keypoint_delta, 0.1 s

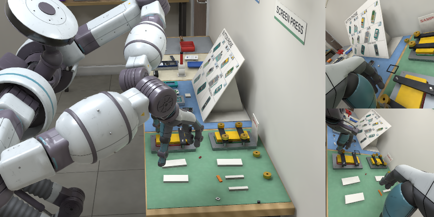R 32 674 1066, -1 100 0, 67 0 74, 119, tips 21 -14 152, 33 130 154, 9 130 154. L -17 775 1418, 3 100 5, -56 5 -83, 38, tips 27 -24 154, 34 -83 154, 9 -83 155. Camera 838, -1 45 89, 100 2 0

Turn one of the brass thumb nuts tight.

R500500502500499499500499499t500500500i500500500m500500500 L488500504503500503498500496t491498499i500500500m500500500
